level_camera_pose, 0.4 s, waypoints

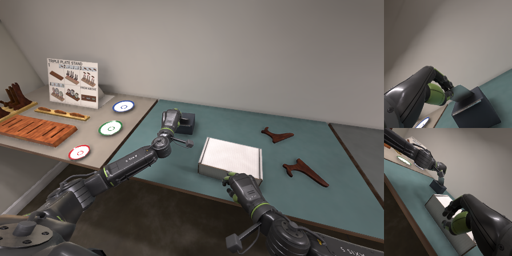R 125 491 254, -14 86 48, -24 -50 83, 7, tips 15 36 124, 24 58 126, 6 58 126, -10 40 66, -22 39 59. L -65 447 589, 12 57 81, -9 82 -56, 0, tips 15 -40 124, 24 -50 125, 6 -52 124, -10 -40 59, -21 -40 53. Base. Camera 592, 0 66 75, 100 0 0
R531623313486586548476450583007t500500500i500500500m500500500r500500500l500500500 L484612397512557581491582444000t500500500i500500500m500500500r500500500l500500500 B500500500

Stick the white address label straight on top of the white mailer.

R531623314486586548476450583008r500500501 L484600395512557581491582444000t501488496i497506498m499505497r500499499l500499499
